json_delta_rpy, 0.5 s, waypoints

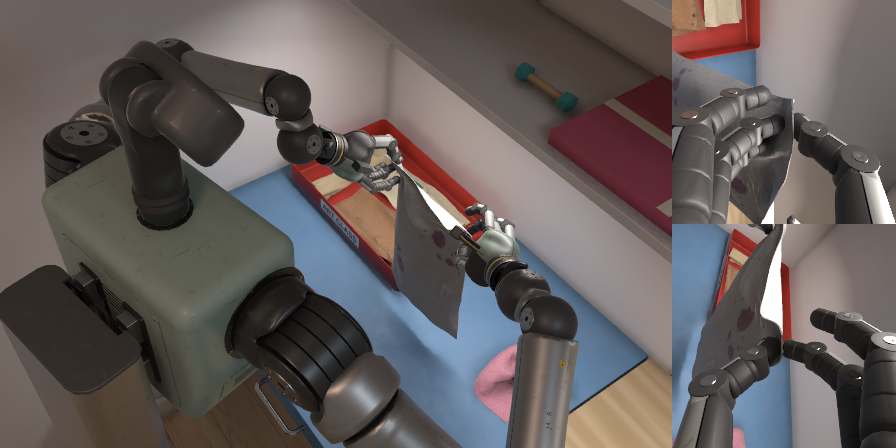R 527 -161 380, 54 74 -41, 71 -13 69, 0, tips 0 -11 146, 23 30 147, 0 5 143, -23 30 147. L 573 55 377, 78 -24 -58, 56 -13 82, 0, tips 0 11 145, 23 -19 146, 0 -7 144, -23 -19 147. Base. Camera -284 -606 1349, 50 47 -73, 69 -73 1

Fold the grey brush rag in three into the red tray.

{"right": {"position": {"x": 2.2, "y": -0.2, "z": 1.1}, "rotation": {"roll": -0.1, "pitch": -0.5, "yaw": -0.4}, "thumb": {"thumb_x": 0.0, "thumb_y": 4.1, "thumb_z": -1.8}, "index": {"index_x": 0.0, "index_y": 0.0, "index_z": -0.1}, "middle": {"middle_x": 0.0, "middle_y": -7.3, "middle_z": -3.4}, "ring": {"ring_x": 0.0, "ring_y": 0.8, "ring_z": 0.6}}, "left": {"position": {"x": 4.3, "y": -0.5, "z": 6.4}, "rotation": {"roll": 1.2, "pitch": -1.7, "yaw": 0.8}, "thumb": {"thumb_x": 0.0, "thumb_y": -3.0, "thumb_z": -0.9}, "index": {"index_x": 0.0, "index_y": -0.1, "index_z": -0.1}, "middle": {"middle_x": 0.0, "middle_y": 7.3, "middle_z": -3.5}, "ring": {"ring_x": 0.0, "ring_y": 0.4, "ring_z": 0.0}}, "base": {"forward": 0.0, "left": -0.1, "turn_left": 0.0}}
